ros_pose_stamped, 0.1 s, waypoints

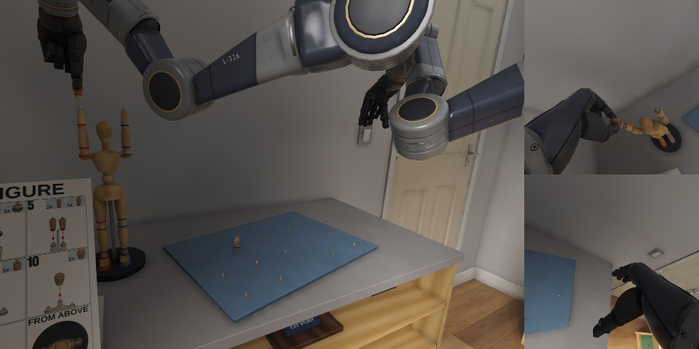R 507 -64 369, 0 0 -100, 100 0 0, 96, tips 15 -12 123, 21 106 124, 4 106 125, -13 107 122, -28 104 102. L 435 675 433, 2 0 -100, -94 -34 -2, 0, tips 15 -38 124, 16 -56 126, 7 -44 64, -10 -42 57, -21 -41 52. Base. Camera -250 414 394, 95 -20 -22, -19 -98 4
right_pose: {position: {x: 0.5070, y: -0.0639, z: 0.3688}, orientation: {x: -0.707, y: -0.707, z: 0.001, w: 0.000}}
right_gripper: {position: 0.0960}
right_thumb: {thumb_x: 0.0149, thumb_y: -0.0120, thumb_z: 0.1231}
right_index: {index_x: 0.0211, index_y: 0.1056, index_z: 0.1242}
right_middle: {middle_x: 0.0039, middle_y: 0.1063, middle_z: 0.1253}
right_ring: {ring_x: -0.0126, ring_y: 0.1067, ring_z: 0.1216}
right_little: {little_x: -0.0282, little_y: 0.1043, little_z: 0.1022}
left_pose: {position: {x: 0.4351, y: 0.6750, z: 0.4327}, orientation: {x: -0.820, y: 0.572, z: -0.005, w: 0.006}}
left_gripper: {position: 0.0000}
left_thumb: {thumb_x: 0.0150, thumb_y: -0.0377, thumb_z: 0.1242}
left_index: {index_x: 0.0162, index_y: -0.0563, index_z: 0.1255}
left_middle: {middle_x: 0.0069, middle_y: -0.0442, middle_z: 0.0638}
left_ring: {ring_x: -0.0097, ring_y: -0.0422, ring_z: 0.0575}
left_little: {little_x: -0.0214, little_y: -0.0407, little_z: 0.0518}
base: {forward: 0.0000, left: 0.0000, turn_left: 0.000}

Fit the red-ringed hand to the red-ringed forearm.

right_pose: {position: {x: 0.5072, y: -0.0640, z: 0.3688}, orientation: {x: -0.707, y: -0.707, z: 0.001, w: 0.000}}
left_pose: {position: {x: 0.4349, y: 0.6747, z: 0.4279}, orientation: {x: -0.821, y: 0.572, z: -0.004, w: 0.005}}
left_thumb: {thumb_x: 0.0161, thumb_y: -0.0481, thumb_z: 0.1213}
left_index: {index_x: 0.0180, index_y: -0.0452, index_z: 0.1217}
left_middle: {middle_x: 0.0069, middle_y: -0.0452, middle_z: 0.0627}
left_ring: {ring_x: -0.0102, ring_y: -0.0427, ring_z: 0.0566}
left_little: {little_x: -0.0215, little_y: -0.0420, little_z: 0.0514}
base: {forward: 0.0006, left: 0.0001, turn_left: 0.000}
